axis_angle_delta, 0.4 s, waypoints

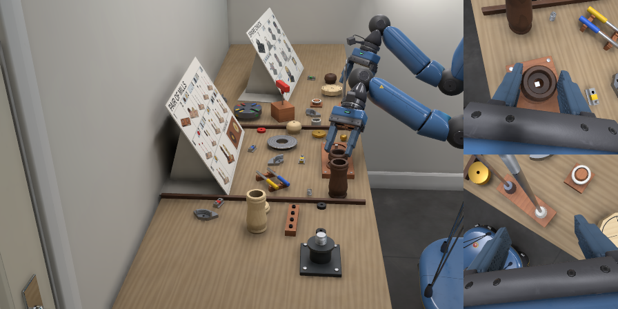R 532 -226 906, 34 37 -87, 74 -67 0, 94. L 545 283 888, 21 67 -71, 95 -30 0, 52. Base. Camera 461 1769 1614, 23 -86 -45, -97 -24 -4

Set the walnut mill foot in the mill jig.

right position: 0.1 0.0 -0.2; gripper: 5.4
left position: -0.1 0.0 -0.2; rotation: -0.01 0.22 -0.97 0.5; gripper: 4.2
